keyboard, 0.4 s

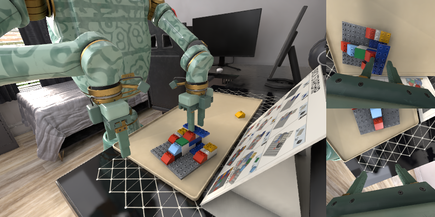R -132 236 325, -1 100 1, 60 1 -80, 80. L 92 282 464, 1 100 1, 80 -1 60, 35. Base. Camera 372, -3 42 91, 100 7 0

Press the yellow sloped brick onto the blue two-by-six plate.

L> d44 r16 w34 q11 z12
